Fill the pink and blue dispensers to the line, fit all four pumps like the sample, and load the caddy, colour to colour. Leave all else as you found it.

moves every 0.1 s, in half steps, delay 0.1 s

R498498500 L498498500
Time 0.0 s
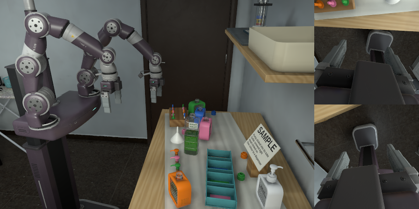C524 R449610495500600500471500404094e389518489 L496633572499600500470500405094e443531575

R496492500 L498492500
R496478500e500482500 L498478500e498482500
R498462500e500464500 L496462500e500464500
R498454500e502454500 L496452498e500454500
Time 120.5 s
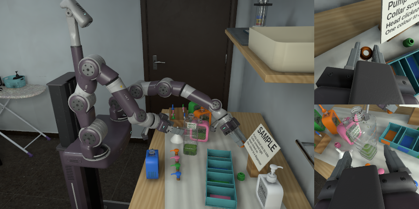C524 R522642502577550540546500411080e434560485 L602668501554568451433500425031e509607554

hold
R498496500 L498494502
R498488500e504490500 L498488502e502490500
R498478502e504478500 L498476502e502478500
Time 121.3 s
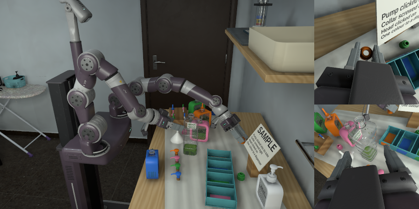C524 R522636502577550540546500411080e433553485 L602661500555568451433500425031e509601554

R498442502e496450500 L498442502e500452500
R498450502e502454500 L498448502e500456500
R498456500e504458500 L498454502e502458500
R498454500e502458500 L498454500e502458500
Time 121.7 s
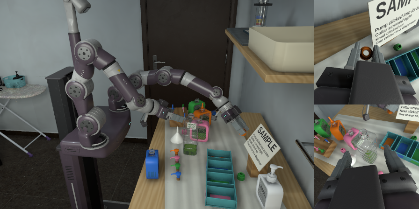C524 R522625502577550540546500411080e432543485 L602650500555568451433500425031e509590554

R498454500e502456500 L498454500e502458500
R498454502e502456500 L498452500e502458500
R498456502e506456500 L498456502e502460500
R498454502e502456500 L498454502e502458500
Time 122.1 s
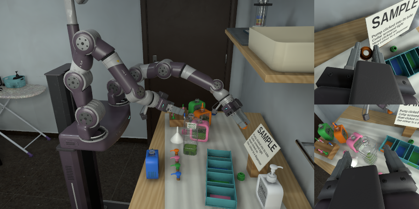C524 R522615502577550540546500411080e432534485 L602640500555568451433500425031e509581554

R498452500e502456500 L498452502e500456500
R498454500e502456500 L496454502e500458500
R496458502e504458500 L498456500e502460500
R498456502e504458500 L498456500e502458500
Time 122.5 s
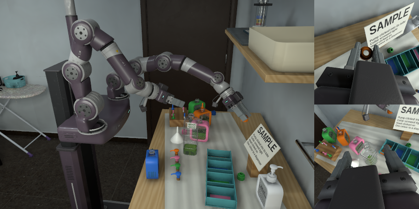C524 R522606502577550540546500411080e432525485 L602631500555568451433500425031e509571554

R498454502e502456500 L498454502e502458500
R498454500e504456500 L498454502e500460500
R498456500e504456500 L498454502e502458500
R498460502e508458498 L496460500e502460500
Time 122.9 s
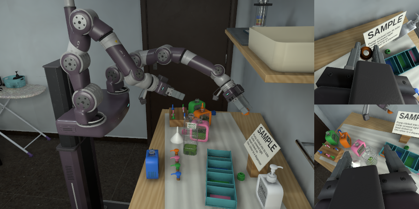C524 R522597502577550540546500411080e432515485 L602622500555568451433500425031e509562554

R498468502e514462498 L496470500e502466500
R498480502e510476498 L498480502e502480500
hold
L498496502
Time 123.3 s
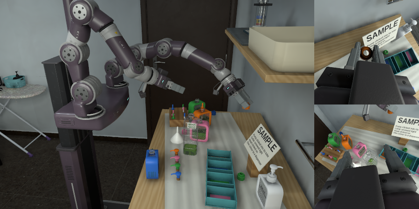C524 R522590502577550540546500411080e434508485 L602616500555568451433500425031e509555554

hold
R496496500
hold
L490498502
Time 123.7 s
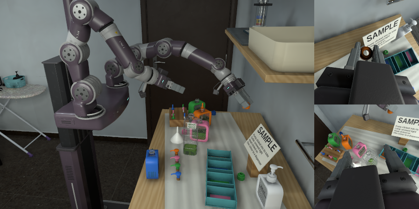C524 R522590502577550540546500411080e434508485 L602616500555568451433500425031e509555554

L466504505500504502500
L436508513500506504500
L410502520502510508500
L393494526504514510500
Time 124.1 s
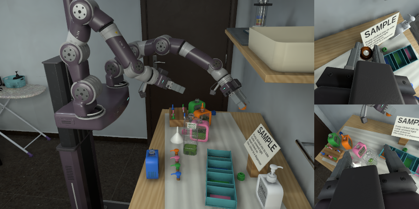C524 R522590502577550540546500411080e434508485 L596617502553569450432499427031e506550555

L387486528506516514500
L387480532508518516500
L389476536510520516500
L391476538514520516500
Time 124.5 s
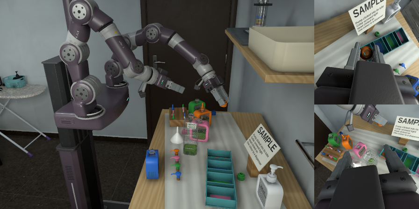C524 R522590502577550540546500411080e434508485 L574614507542574448425496434031e494535560

L389482538520518516500
L389494540526516515500
L389512536530514511500
L393532530534514507500
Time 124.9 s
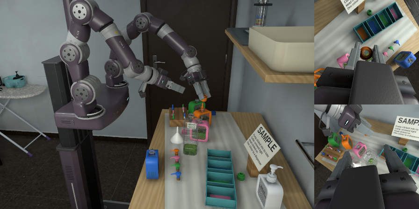C524 R522590502577550540546500411080e434508485 L552611516529584453418496443031e482523564

L403554522534510501500
L416572516532508497500
L428584508526504491500
L440590503518502488500
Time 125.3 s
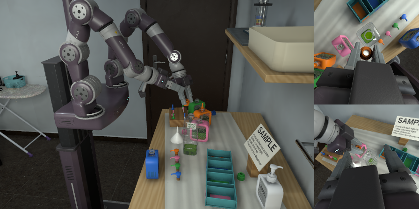C524 R522590502577550540546500411080e434508485 L533621521525592472414508450031e474520562

L448594495502500486500e523528456
L454594489490500486500e531544459
L462592489480500486500
L468586487474502489500
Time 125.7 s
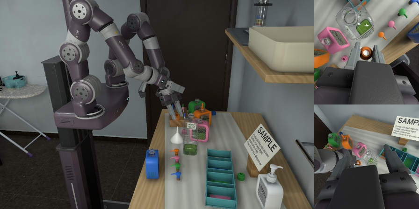C524 R522590502577550540546500411080e434507485 L522641521534591476415519451031e478525553

L476574489468508495500
L482564490464514501500
L484558490464516505500
L486560492466516505500
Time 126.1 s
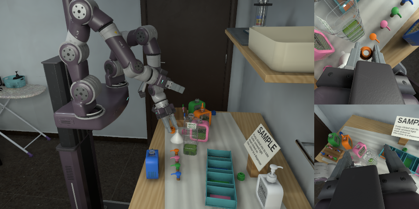C524 R522590502577550540546500411080e434508485 L516657518535582455413511452031e488541549

L490566494470514501500
L494570496476510497500
L498566500484504494500
L500554502492502494500
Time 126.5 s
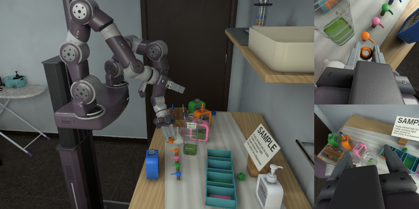C524 R522590502577550540546500411080e434508485 L513671515527571436408499460031e500560553

L500530504
L500510504
hold
hold
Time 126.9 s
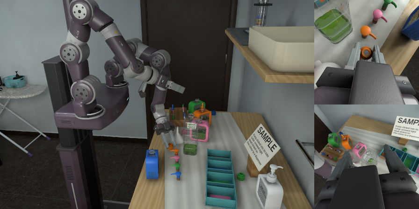C524 R522590502577550540546500411080e434508485 L513678516528568433408499461031e502570553

hold
hold
L502498502
hold
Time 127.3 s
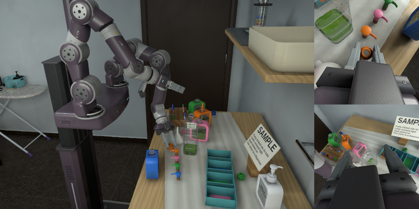C524 R522590502577550540546500411080e434508485 L513678516528568433408500461031e502570553

L500498500
hold
hold
L498500502
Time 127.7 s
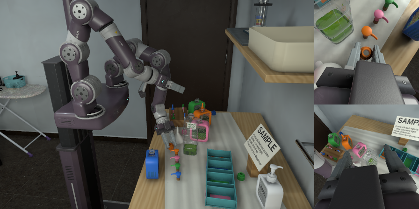C524 R522590502577550540546500411080e434508485 L514678516528569433408500461031e502570553

L498508502
L498514502
L498514500
L498510500
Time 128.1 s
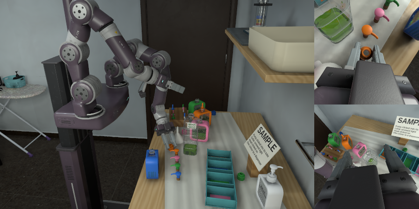C524 R522590502577550540546500411080e434508485 L514680516528568433408500461031e503571553

L498506500
L498506502500500498513
hold
hold
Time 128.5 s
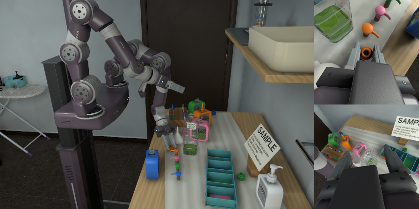C524 R522590502577550540546500411080e434508485 L514682516529568433408500461039e503573553

hold
hold
hold
L498498500
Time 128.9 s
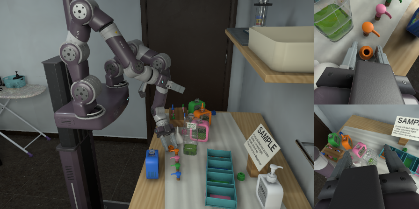C524 R522590502577550540546500411080e434508485 L514682516529568433408501461044e503574553

hold
L496498500
hold
hold
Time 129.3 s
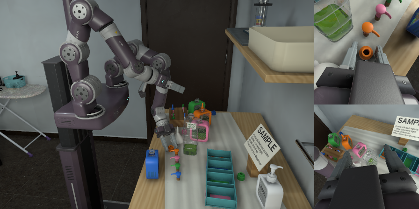C524 R522590502577550540546500411080e434508485 L514682516529568433408501461044e503574553

hold
R494496478 L498472500
R491494454 L496450502502500500500
R487492438 L484456506514500502500
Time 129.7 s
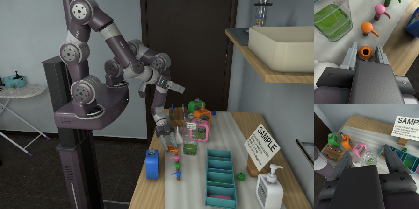C524 R522590501577550540546500411080e434507485 L513681516529568433408500461044e502572553

R486490432 L468478511530500503500
R488490432500502500500 L456492517546502503500
R489492438 L452498519554504503500
R491494446 L466498515560508507500
